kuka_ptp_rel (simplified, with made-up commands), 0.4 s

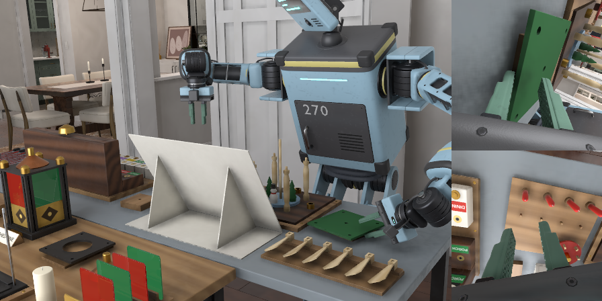R joints 109 89 -72 131 99 -100 20, 330 -400 232, 1 0 -100, -39 92 0, 30. L joints 103 54 -121 70 -15 71 -34, 466 295 28, -21 -84 -50, -12 -49 87, 30. Torso joints 437. Base. Camera 1658 788 551, -76 -61 -24, -62 78 -4

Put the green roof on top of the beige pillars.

L: PTP_REL {A1 -0.01, A2 -0.05, A3 0.00, A4 -0.02, A5 0.02, A6 0.01, A7 0.00}
L: GRIP(0.4)
